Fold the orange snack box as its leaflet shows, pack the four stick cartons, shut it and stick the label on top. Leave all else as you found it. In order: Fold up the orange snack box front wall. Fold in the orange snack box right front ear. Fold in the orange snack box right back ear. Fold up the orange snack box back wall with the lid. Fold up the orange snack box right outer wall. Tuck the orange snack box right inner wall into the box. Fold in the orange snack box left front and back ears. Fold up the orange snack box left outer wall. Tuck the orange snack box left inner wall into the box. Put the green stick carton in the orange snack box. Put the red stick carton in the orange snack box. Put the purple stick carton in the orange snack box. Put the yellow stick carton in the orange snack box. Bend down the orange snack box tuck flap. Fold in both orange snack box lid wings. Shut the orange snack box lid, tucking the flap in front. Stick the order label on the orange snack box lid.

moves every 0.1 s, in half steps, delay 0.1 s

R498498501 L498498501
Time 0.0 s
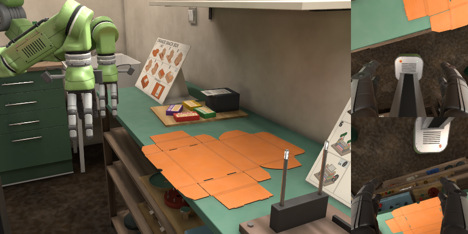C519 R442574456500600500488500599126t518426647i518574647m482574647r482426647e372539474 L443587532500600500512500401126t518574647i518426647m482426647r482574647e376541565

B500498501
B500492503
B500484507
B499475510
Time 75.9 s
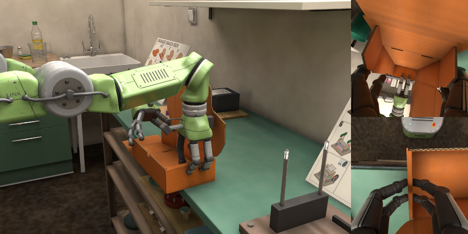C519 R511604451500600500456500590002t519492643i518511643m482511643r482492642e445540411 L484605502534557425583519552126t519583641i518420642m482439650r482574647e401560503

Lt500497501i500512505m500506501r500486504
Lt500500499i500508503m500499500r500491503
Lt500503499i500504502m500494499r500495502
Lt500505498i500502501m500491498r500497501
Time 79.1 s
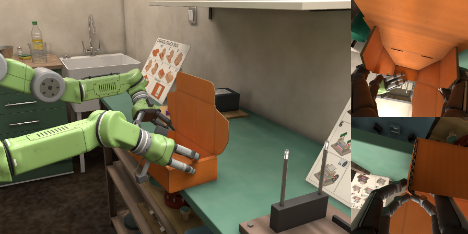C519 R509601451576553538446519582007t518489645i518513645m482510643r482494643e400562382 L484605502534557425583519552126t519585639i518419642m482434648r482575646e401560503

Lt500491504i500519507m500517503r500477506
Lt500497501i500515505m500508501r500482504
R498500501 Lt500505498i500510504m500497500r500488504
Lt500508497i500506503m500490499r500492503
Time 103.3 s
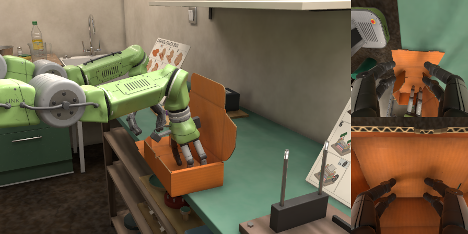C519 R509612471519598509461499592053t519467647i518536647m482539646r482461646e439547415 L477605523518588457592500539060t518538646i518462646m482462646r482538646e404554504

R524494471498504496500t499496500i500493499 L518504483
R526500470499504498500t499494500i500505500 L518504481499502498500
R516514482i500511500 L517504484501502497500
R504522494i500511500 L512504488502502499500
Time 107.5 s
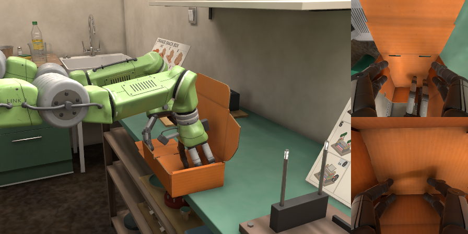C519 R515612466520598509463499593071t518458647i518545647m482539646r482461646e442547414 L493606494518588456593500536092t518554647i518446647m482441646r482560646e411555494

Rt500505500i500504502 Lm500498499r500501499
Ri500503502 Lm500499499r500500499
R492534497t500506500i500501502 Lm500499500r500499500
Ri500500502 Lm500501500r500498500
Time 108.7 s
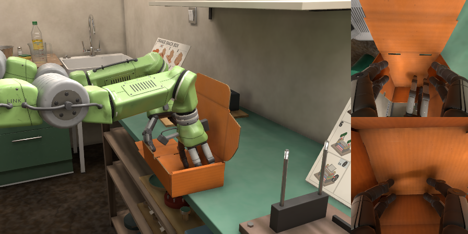C519 R514612467520598509463499593066t518461646i518544646m482539646r482461646e442547414 L493607493518588456593500536092t518554647i518446647m482446647r482554647e411556494

Ri500491502 Lt500497500i500503500m500503500r500496500
Ri500490502 L499502503t500492500i500509500m500507500r500491500
Ri500489501 L498500505t500489500i500512500m500512500r500488500
Ri500488501 L497496508t500490500i500512500m500512500r500488500
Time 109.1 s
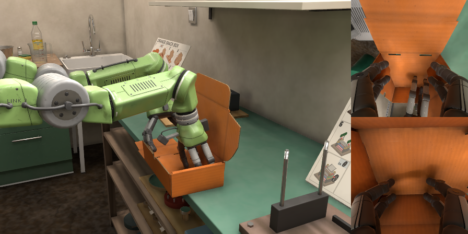C519 R514612467520598509463499593065t519462646i518543647m482539646r482461646e442547414 L493607494518588456593500536082t518549647i518452647m482451647r482548647e410556494

Ri500488501 L496490511i500510500m500510500r500495500
Ri500487501 L494482516t500496500i500505500m500505500r500495500
Ri500486501 L490470522505498497500t500495500i500504500m500503500r500497500
L478454528523492487500r500497500
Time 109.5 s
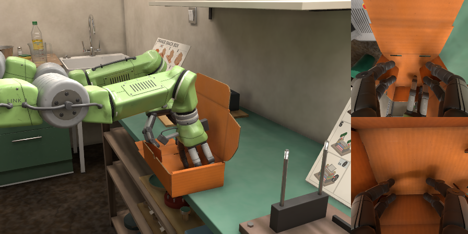C519 R514612467519598509463499593065t519462647i518543647m482539646r482461646e442547414 L492604497518588456593499536063t518540647i518462647m482463647r482538647e409555495

Rt500506500i500485500 L463446535539486475500t500498500i500504500m500504500r500496500
Ri500485500 L438462542553482467500t500493499i500512498m500512498r500488498
Ri500484500 L421488549560478463500t500499500i500501500m500500499r500499500
L415512550564478462500i500497500m500497500r500503500
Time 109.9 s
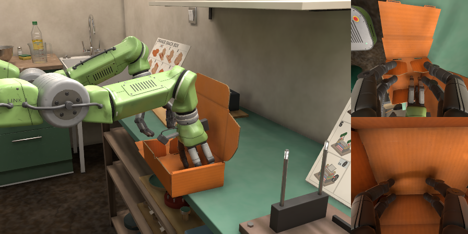C519 R514612467519598509463499593065t518461647i518542647m482539646r482461646e442547414 L483595505538592486586471542049t518534646i518469646m482470646r482531646e387563486

Ri500483500 L419524548566478461500i500494501
L426534545567476460500
Ri500482499 L433540540567476460500
Ri500482499 L444540532563478464500m500499500
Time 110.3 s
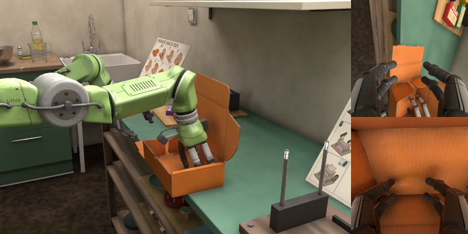C519 R514612467520598509464499593064t518461647i518542647m482539646r482461646e442547414 L467600516559574533566433533056t518536647i518464647m482465646r482536646e355572475

Ri500481499 L453540528557482467500
L470532516545488473500
Ri500481499
Ri500481499
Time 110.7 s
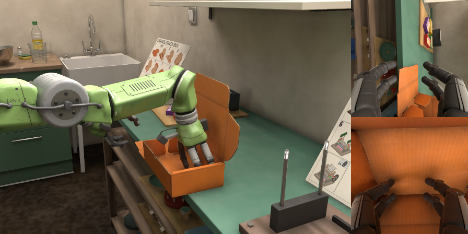C519 R514612467520598509464499593064t518461647i518541647m482539646r482461646e442547414 L458605522566547559549414514056t518536647i518464647m482464646r482536646e342573475

Ri500480499 L504502500502500499500
hold
hold
Ri500480498
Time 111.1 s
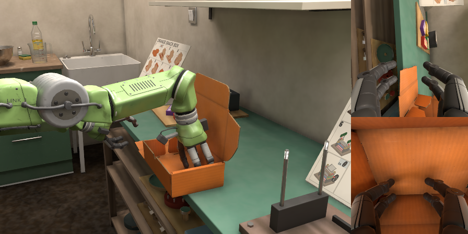C519 R514612467520598509464499593063t518461647i518540647m482539646r482461646e442547414 L458606522567543561547412511056t518536647i518464647m482464646r482536646e341573476

hold
hold
Rt501505500i500489499 L504502498
Rt501504500i500495500
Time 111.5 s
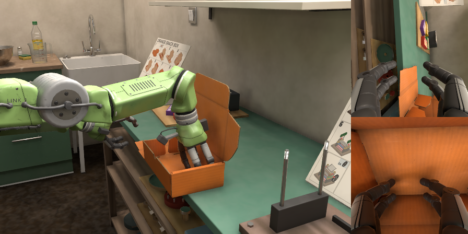C519 R514612467520598507464500593048t518463646i518527645m482539646r482461646e442547415 L458606522567543561547412511056t518536647i518464647m482464646r482536646e341573476

Rt501503500i500498501 L504502498
Rt501503501i500501502
Ri500503502
Rt501502501i500505502 L507496497496498500500
Ri500507502 L527470483470490501500
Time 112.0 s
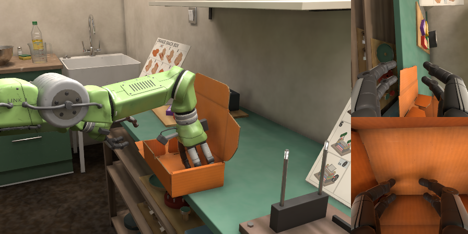C519 R514612467521598507464501593048t518464647i518528645m482539646r482461646e442547415 L458606522566543561547412511056t518536647i518464647m482464646r482536646e341573476

Rt501500501i500509503 L553442467442482503500
Ri500511503 L574434459425478504500e619506509
Rt501499501i500513503 L585446465422478503500e642504512
Rt501498500i500515503e493514494 L600462478423480505500e654490519
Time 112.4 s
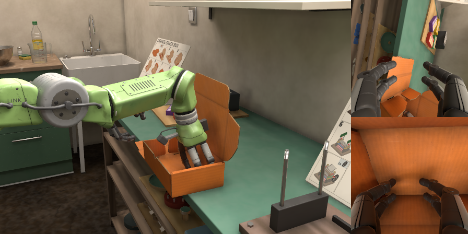C519 R514612466521598507463501593048t518464647i518529645m482539646r482461646e442547415 L469596515559565547543425550056t518536647i518464647m482464646r482536646e362574478

Rt501497500i500517503 L610476489425480504500
Rt501496501i500519503 L616486499427480503500
Rt501495501i500521503 L613496501433480502500
Ri500523502 L589514497453486502500
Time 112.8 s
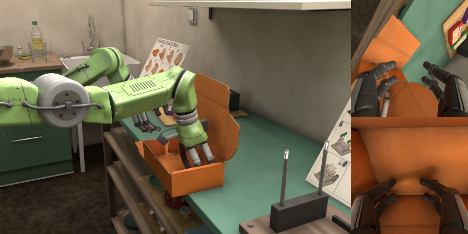C519 R515612466520598508463500593048t519465646i518529645m482539646r482461646e442547414 L491592513553583516534462586056t518536647i518464647m482464646r482536646e392567485

Rt500494501i500525502 L558532491474492501500
Rt500493501i500527502 L527532492
Rt500492501i500528502 L506522495497500499500
Rt500491501i500529501 L496514495
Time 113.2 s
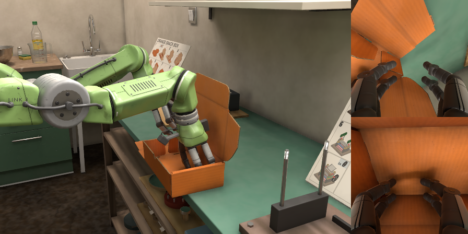C519 R515612466520598507463500593051t519465646i518532645m482539646r482461646e442547414 L501597511552585505529477593056t518536647i518464647m482464646r482536646e398566487

Ri500529501 L492514497
Rt500490501i500529501 L490512498
Rt500490502i500527501 L490512498
Rt500490502 L492510497
